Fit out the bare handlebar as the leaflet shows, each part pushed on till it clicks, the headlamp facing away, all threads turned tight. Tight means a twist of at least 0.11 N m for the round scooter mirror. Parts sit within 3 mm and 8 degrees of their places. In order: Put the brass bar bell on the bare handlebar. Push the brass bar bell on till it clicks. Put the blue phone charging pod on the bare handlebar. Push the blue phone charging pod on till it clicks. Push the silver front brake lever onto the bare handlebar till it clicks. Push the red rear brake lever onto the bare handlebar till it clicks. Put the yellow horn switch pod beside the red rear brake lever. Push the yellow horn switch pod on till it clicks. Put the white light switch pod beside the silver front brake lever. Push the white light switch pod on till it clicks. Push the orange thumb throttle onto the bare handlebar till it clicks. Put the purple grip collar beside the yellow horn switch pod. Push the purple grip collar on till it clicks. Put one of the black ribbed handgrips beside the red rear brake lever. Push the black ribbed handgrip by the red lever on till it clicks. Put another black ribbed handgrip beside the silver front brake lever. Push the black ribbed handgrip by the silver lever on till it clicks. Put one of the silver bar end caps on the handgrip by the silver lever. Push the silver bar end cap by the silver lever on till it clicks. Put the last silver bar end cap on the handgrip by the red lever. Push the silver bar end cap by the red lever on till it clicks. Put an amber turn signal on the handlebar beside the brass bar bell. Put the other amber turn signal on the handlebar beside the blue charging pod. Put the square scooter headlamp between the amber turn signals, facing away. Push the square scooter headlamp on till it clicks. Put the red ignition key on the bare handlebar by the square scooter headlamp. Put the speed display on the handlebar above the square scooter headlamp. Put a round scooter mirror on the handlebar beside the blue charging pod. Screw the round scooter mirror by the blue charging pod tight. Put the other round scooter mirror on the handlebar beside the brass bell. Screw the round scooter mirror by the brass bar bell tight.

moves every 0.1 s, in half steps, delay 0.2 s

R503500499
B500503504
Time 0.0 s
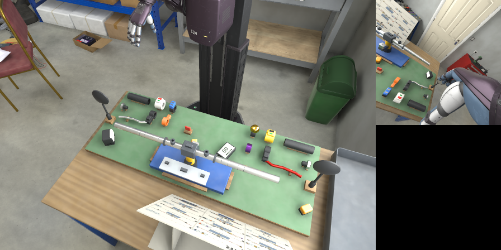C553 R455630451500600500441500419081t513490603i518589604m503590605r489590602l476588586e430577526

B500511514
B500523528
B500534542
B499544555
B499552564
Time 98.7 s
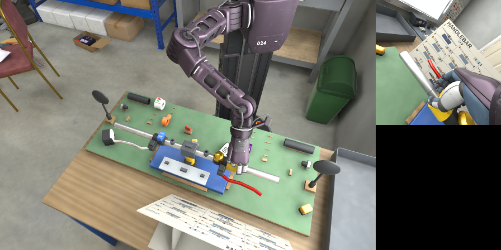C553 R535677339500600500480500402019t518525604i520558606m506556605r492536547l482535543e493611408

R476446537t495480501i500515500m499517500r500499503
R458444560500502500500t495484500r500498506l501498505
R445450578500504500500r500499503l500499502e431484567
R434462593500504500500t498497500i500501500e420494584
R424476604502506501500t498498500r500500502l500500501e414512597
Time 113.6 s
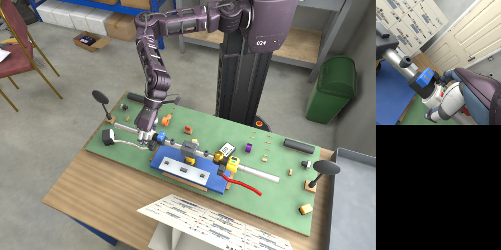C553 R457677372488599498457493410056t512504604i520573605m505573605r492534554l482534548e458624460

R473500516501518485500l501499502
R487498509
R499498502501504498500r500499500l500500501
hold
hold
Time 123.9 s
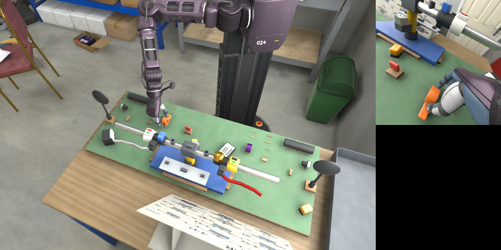C553 R465706411530595501461514409022t513515605i513563605m505537563r492534555l482532550e459623488

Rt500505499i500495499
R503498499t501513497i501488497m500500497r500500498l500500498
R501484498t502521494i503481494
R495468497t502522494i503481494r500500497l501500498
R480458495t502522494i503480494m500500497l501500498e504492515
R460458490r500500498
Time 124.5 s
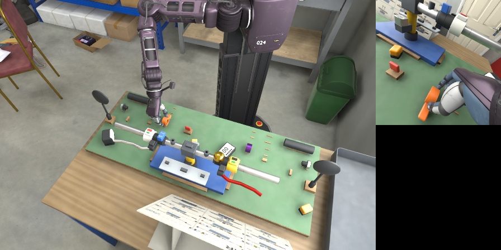C553 R464704411531595501461513409018t513518604i513560605m505537560r492534554l482532548e459622488

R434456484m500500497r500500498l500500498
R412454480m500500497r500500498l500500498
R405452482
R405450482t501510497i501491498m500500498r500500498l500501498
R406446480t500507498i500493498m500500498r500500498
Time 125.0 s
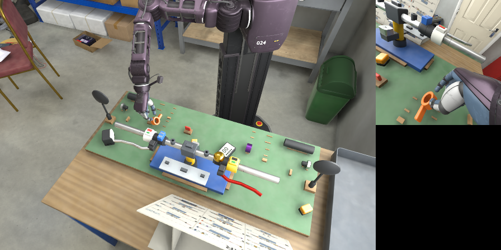C553 R449693407531595501461514409000t514534600i515544601m505537556r492534551l483533546e459622488

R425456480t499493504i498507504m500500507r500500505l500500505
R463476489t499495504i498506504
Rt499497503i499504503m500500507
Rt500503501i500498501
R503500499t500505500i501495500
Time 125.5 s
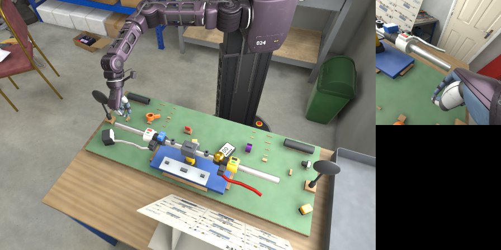C553 R432684404531595501461514409000t513531604i514548605m505537560r492533553l482533548e458624482

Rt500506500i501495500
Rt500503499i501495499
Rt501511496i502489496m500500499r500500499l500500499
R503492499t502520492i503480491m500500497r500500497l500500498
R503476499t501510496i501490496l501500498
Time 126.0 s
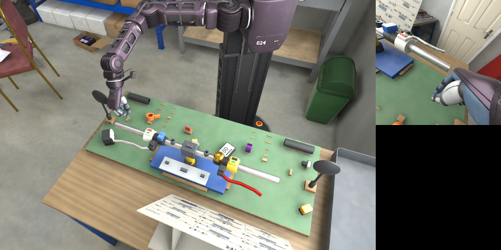C553 R432684404531595501461513409000t513535605i514544606m505537562r492534555l482533550e458624482

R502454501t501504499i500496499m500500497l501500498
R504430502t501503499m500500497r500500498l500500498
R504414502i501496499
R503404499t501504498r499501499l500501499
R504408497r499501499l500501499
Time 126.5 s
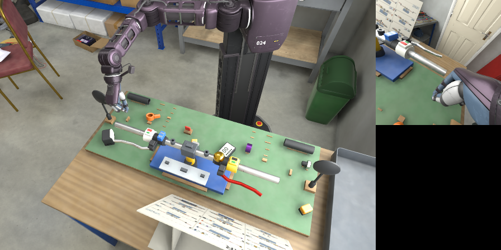C553 R432675404531595501461513409000t512535604i514544606m505537558r492534552l483533547e458623483

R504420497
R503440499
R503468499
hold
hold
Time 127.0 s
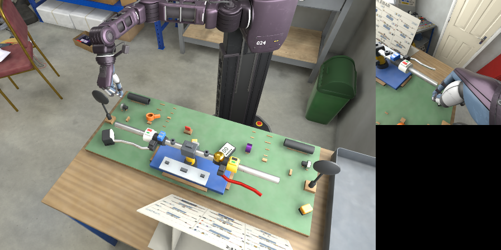C553 R432654404531595501461513409000t512535604i515543606m505537557r491534550l482534546e458619483

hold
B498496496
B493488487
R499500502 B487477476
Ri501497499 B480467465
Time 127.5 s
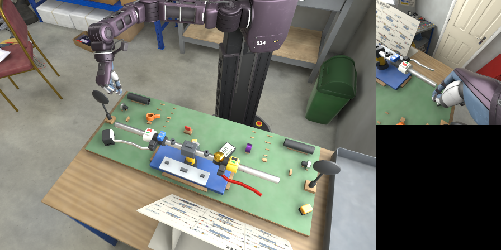C553 R429653406530595501459514410000t512535604i515543606m505537557r491534550l482534546e456619485

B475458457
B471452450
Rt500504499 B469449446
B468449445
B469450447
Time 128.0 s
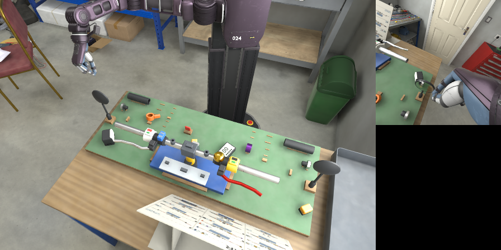C553 R393654442531595496445514417000t512535604i515544606m505537557r491534550l482534546e433620515

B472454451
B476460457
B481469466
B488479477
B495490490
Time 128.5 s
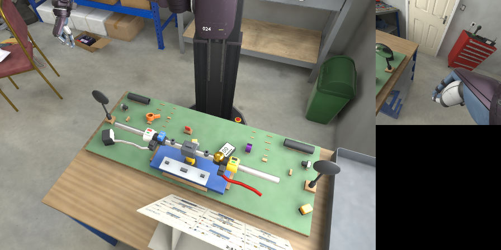C553 R365654482529595490433513427000t512535604i515544606m505537557r491534550l482534546e417619545

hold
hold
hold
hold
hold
